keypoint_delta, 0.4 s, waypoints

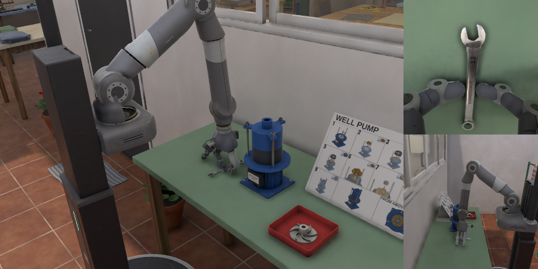R 31 888 1423, 0 100 0, -53 0 85, 15, tips 0 -21 158, 30 125 157, 0 17 160, -30 122 160. Camera 891, -4 45 89, 100 8 0

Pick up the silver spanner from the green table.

R499501501496501507506501491t500503500i500500500m500496501r500504496
